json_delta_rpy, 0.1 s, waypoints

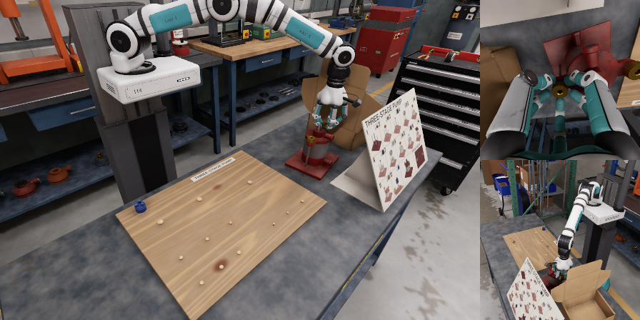R 613 466 149, 0 0 -100, -88 -47 0, 34, tips 0 -25 147, 24 -8 147, 15 20 146, -14 20 147, -23 -8 146. Base. Camera 1030 -377 609, -59 56 -59, 68 73 1

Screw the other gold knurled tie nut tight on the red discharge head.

{"arm": {"position": {"x": 0.8, "y": 0.4, "z": 0.0}, "rotation": {"roll": 0.0, "pitch": 0.0, "yaw": -0.2}, "grip": 0.20, "thumb": {"thumb_x": 0.0, "thumb_y": 3.0, "thumb_z": 0.0}, "index": {"index_x": -2.0, "index_y": 0.4, "index_z": 0.0}, "middle": {"middle_x": -1.0, "middle_y": -1.6, "middle_z": 0.0}, "ring": {"ring_x": 1.5, "ring_y": -2.5, "ring_z": 0.0}, "little": {"little_x": 1.3, "little_y": 0.5, "little_z": 0.1}}, "base": {"forward": 0.1, "left": 0.0, "turn_left": 0.0}}
